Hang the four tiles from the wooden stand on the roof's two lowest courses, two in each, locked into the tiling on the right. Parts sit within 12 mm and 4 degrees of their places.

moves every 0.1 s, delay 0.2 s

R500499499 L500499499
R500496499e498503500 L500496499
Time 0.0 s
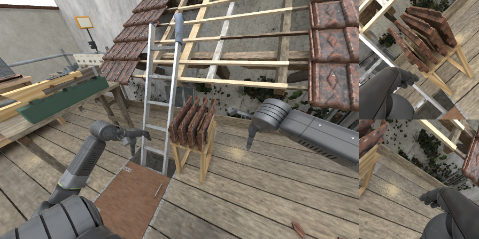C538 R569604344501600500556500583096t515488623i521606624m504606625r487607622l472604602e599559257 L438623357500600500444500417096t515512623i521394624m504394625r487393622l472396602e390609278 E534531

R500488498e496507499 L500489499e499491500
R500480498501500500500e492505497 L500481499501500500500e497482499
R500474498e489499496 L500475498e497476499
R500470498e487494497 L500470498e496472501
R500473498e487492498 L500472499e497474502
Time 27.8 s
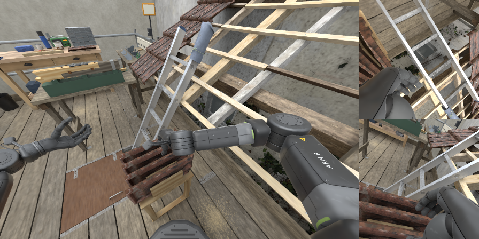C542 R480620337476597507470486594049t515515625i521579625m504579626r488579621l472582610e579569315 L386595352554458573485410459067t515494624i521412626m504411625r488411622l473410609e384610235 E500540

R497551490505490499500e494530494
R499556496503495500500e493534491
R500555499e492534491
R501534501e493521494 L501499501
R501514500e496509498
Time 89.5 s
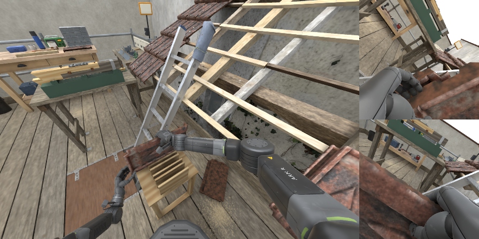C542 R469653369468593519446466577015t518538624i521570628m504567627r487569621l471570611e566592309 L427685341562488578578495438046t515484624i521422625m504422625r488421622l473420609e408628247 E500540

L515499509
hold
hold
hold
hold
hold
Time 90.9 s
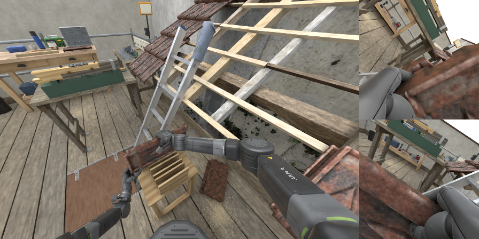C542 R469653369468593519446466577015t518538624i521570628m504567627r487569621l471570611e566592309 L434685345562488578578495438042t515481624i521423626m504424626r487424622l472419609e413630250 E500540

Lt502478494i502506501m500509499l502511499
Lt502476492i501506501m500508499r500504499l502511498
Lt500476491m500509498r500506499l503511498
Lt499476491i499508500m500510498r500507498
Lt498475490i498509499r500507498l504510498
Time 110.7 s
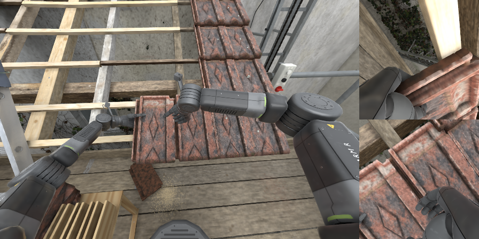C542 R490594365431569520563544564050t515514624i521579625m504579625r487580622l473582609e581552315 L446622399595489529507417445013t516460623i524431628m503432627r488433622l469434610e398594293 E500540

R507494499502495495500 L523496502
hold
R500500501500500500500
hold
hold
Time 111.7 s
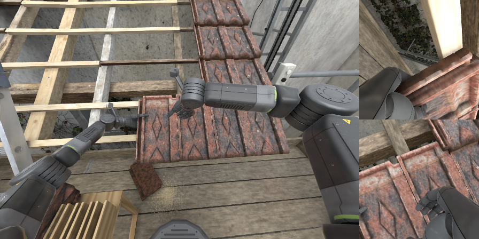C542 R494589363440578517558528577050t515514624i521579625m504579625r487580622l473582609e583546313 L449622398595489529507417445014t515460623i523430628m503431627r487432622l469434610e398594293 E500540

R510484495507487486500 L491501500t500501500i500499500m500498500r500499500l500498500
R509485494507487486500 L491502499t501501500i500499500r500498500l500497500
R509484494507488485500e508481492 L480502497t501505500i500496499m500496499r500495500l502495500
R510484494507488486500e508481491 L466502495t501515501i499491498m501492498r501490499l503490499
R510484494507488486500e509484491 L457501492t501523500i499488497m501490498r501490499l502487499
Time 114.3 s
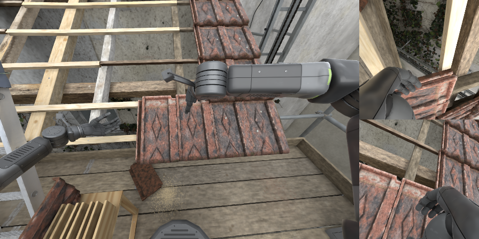C542 R508572356481596522516481597050t515514624i521579625m504579625r487580622l473582609e591528305 L412604373582472550500412452068t515495624i521411625m504412625r488411622l473413610e369583260 E500540

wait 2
R499500501 B500500501
B501500506
B501500515
B501500525
B502501533
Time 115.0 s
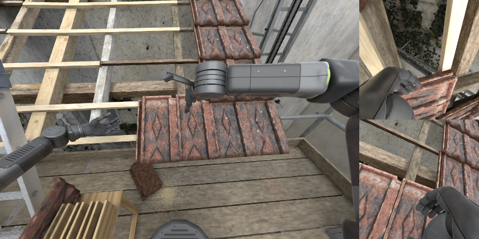C542 R508572356481596522516481597050t515514624i521579625m504579625r487580622l473582609e591528305 L412604374582472550500412452068t515495624i521411625m504412625r488411622l473413610e369583260 E500540

B503501541
B503501548
B503500556
B503501562
B503501568
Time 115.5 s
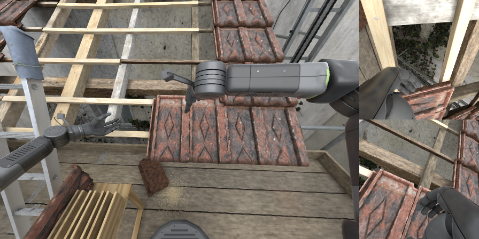C542 R508572357481596522516481597050t515514624i521579625m504579625r487580622l473582609e592528306 L413605374582472550500412452068t515495624i521411625m504412625r488411622l473413610e370583261 E500540

B503501573
B503501577
B504501581
B504501582
B504501585
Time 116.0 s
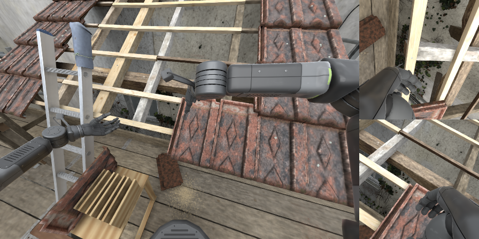C542 R508572355481596522516481597050t515514624i521579625m504579625r487580622l473582609e592527304 L412605373582472550500412452068t515495624i521411625m504412625r488411622l473413610e370582259 E500540

B504502584
B504502583
B504501582
B503501579
B503501576
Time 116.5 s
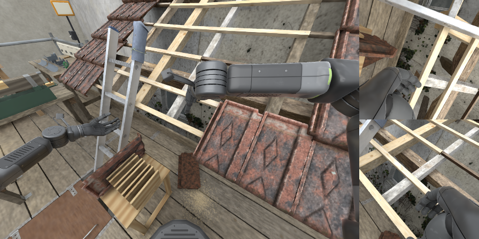C542 R508572355481596522516481597050t515514624i521579625m504579625r487580622l473582609e592527304 L412605373582472550500412452068t515495624i521411625m504412625r488411622l473413610e370582259 E500540

B503501572
B503501566
B503501560
B503501553
B503501547
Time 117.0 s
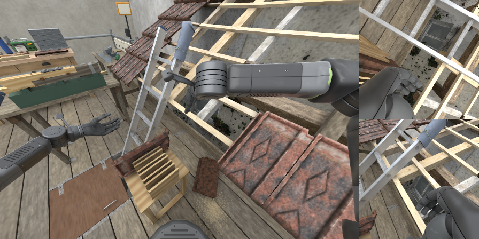C542 R508572355481596522516481597050t515514624i521579625m504579625r487580622l473582609e592527304 L413605373582472550500412452068t515495624i521411625m504412625r488411622l473413610e370582259 E500540

R505501503500500500500 B502500539
B501500529
B501500520
B501500512
hold
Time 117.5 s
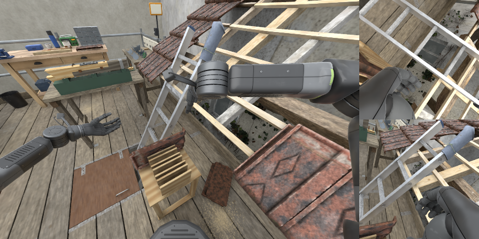C542 R509572355481596522516481597050t515514624i521579625m504579625r487580622l473582609e593527303 L413605373582473550500412452068t515495624i521411625m504412625r488411622l473413610e370582259 E500540

R500499499
hold
hold
hold
hold
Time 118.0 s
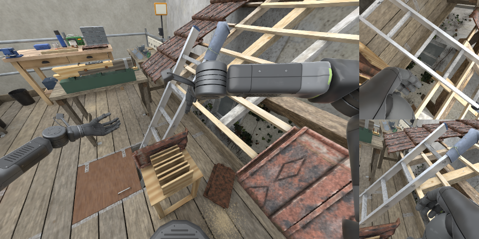C542 R509572355481596522516481597050t515514624i521579625m504579625r487580622l473582609e592527304 L413605373582472550500412452068t515495624i521411625m504412625r488411622l473413610e370582259 E500540

hold
R501501499e501509503 L501500499
R501507499e501535511 L501507499e503518499
R502517500e501561517 L502517500e505534498
R502525501e498574519 L502525500499500500500e507544498
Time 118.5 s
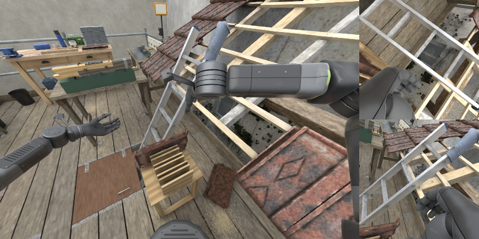C542 R508572355481596522516481597050t515514624i521579625m504579625r487580622l473582609e592528304 L413605373582472550500412452068t515495624i521411625m504412625r488411622l473413610e370582259 E500540

R502527501e494574517 L501525500e507544498
R501524500500500500500e491570515 L500524499e507542498
R501520498e488564513 L501519499e506539499
R501511497e485555512 L501509499501500500500e504533499
Re486539508 L501500498e504521499
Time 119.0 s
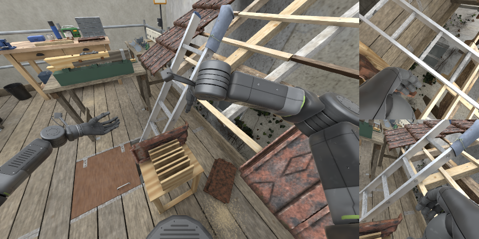C544 R508573351481596521515481597050t515514624i521579625m504579625r487580622l473582609e591551308 L412606368582473550500412453068t515495624i521411625m504412625r488411622l473413610e373590253 E500540

R501498498
hold
hold
hold
R487515511501494499500 L498509490506497505500t500496500i500503500m500502500r500502500l499498499
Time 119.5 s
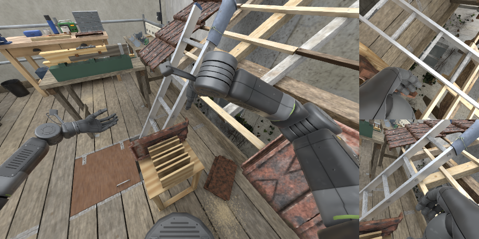C545 R508570348481596522515481597050t515514624i521579625m504579625r487580622l473582609e586562309 L412603366582473550500412452068t515495624i521411625m504412625r488411622l473413610e375595250 E500540

R473530521501487499500 L494517480511493510500t500493500i500506500m500507500r500507500l499503499
R464538525501484498500 L492522474513492513500i500506500m500510500r500506500l499506499
R464536525502484498500 L493520475514492513500t500494500i500506500m500505500r500505500
R465537525502484499500 L494521475514492513500t500495500i500505500m500504500r500505500
R465538526501483499500 L493522474514492513500i500502500m500501500
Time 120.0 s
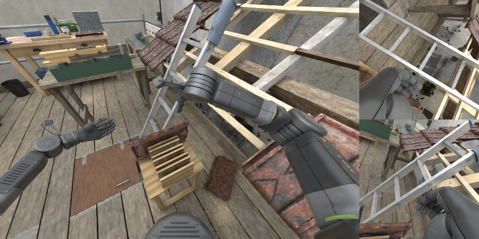C545 R497582356480596519498480598050t515514624i521579625m504579625r487580622l473582609e582568310 L410610358581477553516421441055t515488624i521417625m504420625r488417622l472419609e374597241 E500540

R466537526502484499500 L493521475513492512500t500489499i500506499m500504499
R465538525502484499500e475511503 L493523476513492512500t500499500i500501500m500501500
R467540523502485499500 L495525479513492512500t500493500i500505500m500503500
R471543521501486499500 L497529481514492513500t500505501i500499501m500499501
R478549516501489499500 L500535485514492513500m500499500
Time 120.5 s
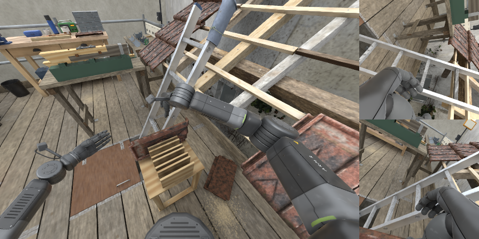C545 R479602370479597515470479593050t515514624i521579625m504579625r487580622l473582609e571576311 L406622346578481560541443428042t515480624i521423625m504423625r488422622l472420609e384610223 E500540

R485552512501493500500 L502540490513492512500
R492556506e486524492 L506547496513492512500t500502500
R498552502e491522492 L510551502512492512500
R500534499501500500500 L513554508511493511500
R501514499 L514554511510494510500
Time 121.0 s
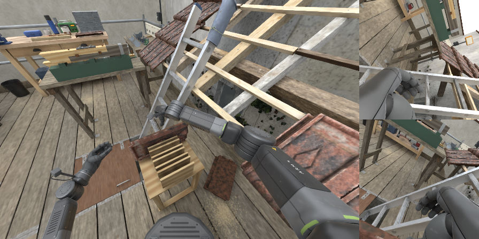C545 R470628376478597512457479588050t515514624i521579625m504579625r487580622l473582609e560585309 L406643342573483566561472426047t515484625i521423626m504422625r488422622l472420609e415631220 E500540

R500500500 L514551512509495509500
L514548512507495508500
L510534508505497506500
L505515503
hold
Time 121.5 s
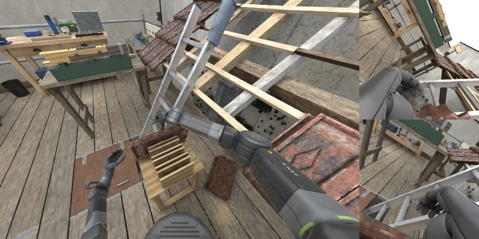C545 R470634377478597513457479588050t515514624i521579625m504579625r487580622l473582609e559589308 L412669347568482571571494430047t515484624i521423626m504422625r488422622l472420609e434636243 E500540

hold
L501499499
hold
hold
R501498498 L501498499
R502498497 L502497498
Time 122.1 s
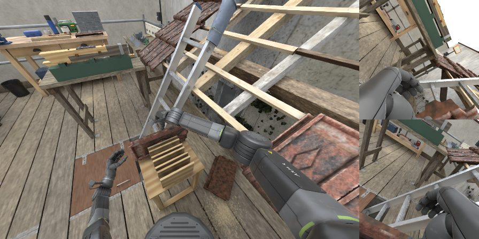C545 R470634377478597513457479588050t515514624i521579625m504579625r487580622l473582609e559589308 L412672348569483571571495430047t515484624i521423626m504422625r488422622l472420609e434635247 E500540

R503498498
L502498498
hold
hold
R500500499
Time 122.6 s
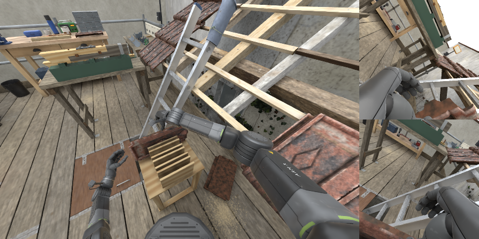C545 R471634376478597513457479588050t515514624i521579625m504579625r487580622l473582609e560589308 L413671347569483571571495430047t515484624i521423626m504422625r488422622l472420609e434636246 E500540

R500510498
R499522498500499501500
R499529498
R500530499
R501529499500500500500
R501529499
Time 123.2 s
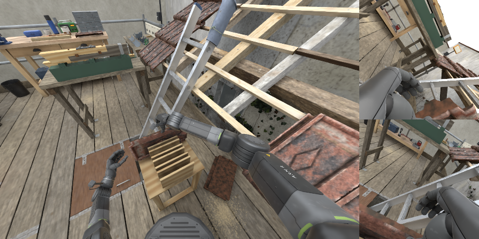C545 R470642376478597512456479587050t515514624i521579625m504579625r487580622l473582609e558593306 L413671347569483571571495430047t515484624i521423626m504422625r488422622l472420609e435636246 E500540

R501529499
R501529499e489508494
R501529499e488507495
R500527499
R501517499
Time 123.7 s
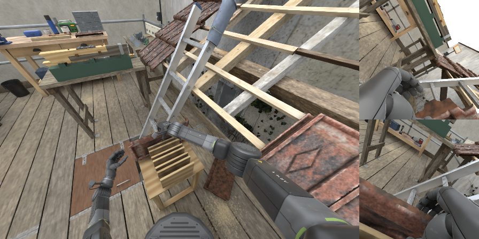C545 R470658376478597512456479587050t515514624i521579625m504579625r487580622l473582609e553599303 L413671347569483571571495430047t515484624i521423626m504422625r488422622l472420609e435636246 E500540

hold
hold
hold
R501500500t502514500i500493501m499493501r500491500l499488501
Rt501518500i501494501
Rt503524497i501494501m500492500r500492500
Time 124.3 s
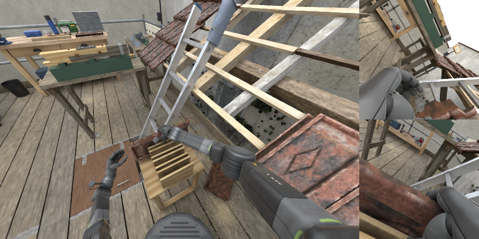C545 R470665376478597512456479587050t515514624i521579625m504579625r487580622l473582609e550601301 L413671347569483571571495430047t515484624i521423626m504422625r488422622l472420609e435636246 E500540

Rt503523495i500493500m500491499r500494500
Rt504523494i500492500m501491499r500492499
Rt503521493i500492500m501491499r501490498
Rt503523490i500492499m501490498r501489497
Rt502524489i499490498r501488496
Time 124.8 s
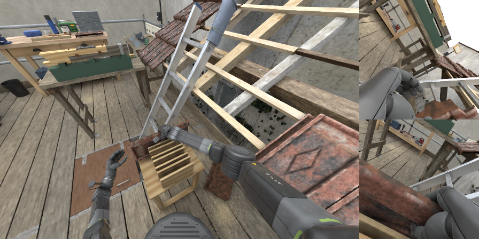C545 R470665376478597512455479587015t518541622i522571627m504571627r487571622l471573610e550601301 L413671347569483571571495430047t515484624i521423626m504422625r488422622l472420609e435636246 E500540

Rt501524489
hold
hold
R501497499502500502500
R501494500505499504500
R500491502507498505500
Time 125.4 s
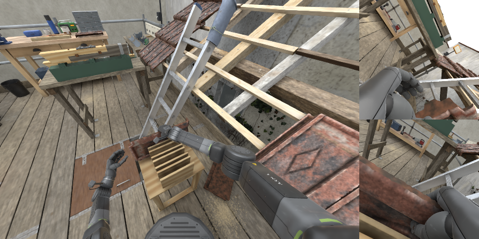C545 R470665376478597513455478586013t519543622i522571627m504571627r487571622l471574610e550601301 L413671347569483571571495430047t515484624i521423626m504422625r488422622l472420609e435636246 E500540

R499489503508498506500
R499485503506499505500
R499482502
R499479502r500502500
R499474502502500502500r500504500
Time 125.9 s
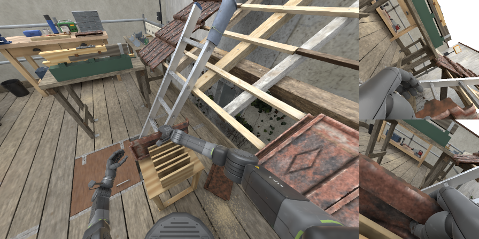C545 R470665377472594520452468582013t519541623i521570627m504568627r487568621l471572610e553604299 L413671347569483571571495430047t515484624i521423626m504422625r488422622l472420609e435636245 E500540

R498468501r500505500
R497464499r500503500
R498463498r500499500 L501498498
R499462499r500497500
R500460499
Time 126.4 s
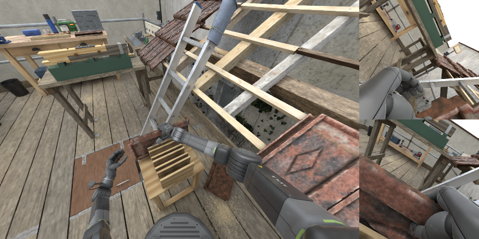C545 R469659376471593521453466581015t517539624i521570627m504568627r487572622l471571610e556603298 L413671346569483571571495430047t515484624i521423626m504422625r488422622l472420609e435636244 E500540

R500459498
R502451498e510482512
R502451498e508482512
R502455498e506483511
R502465498e503486509
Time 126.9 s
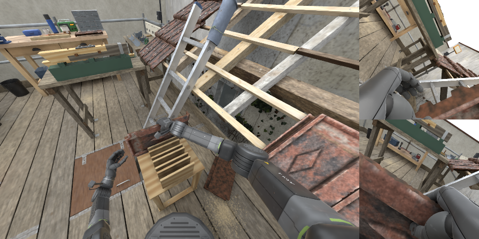C545 R469646376470593522453466581015t517539624i521570627m504568627r487570622l471571610e560599301 L413671346569483571571495430047t515484624i521423626m504422625r488422622l472420609e435636244 E500540

R501475498e500489508
Re499490506
Re499493504
Re498494504
Re498494504
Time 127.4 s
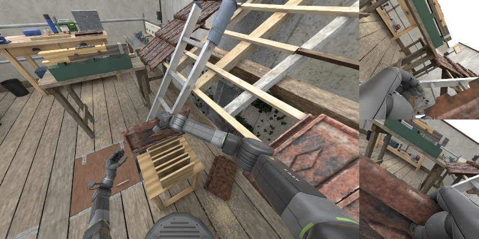C545 R469637376470593522453466581015t517539624i521570627m504568627r487570622l471572610e563595303 L413671346569483571571495430047t515484624i521423626m504422625r488422622l472420609e435636244 E500540

Re500494505
Re500495504
Re498494504 L506495501499499501500
Re498494503 L514490505497499502500
Re498493504 L522489509497499502500
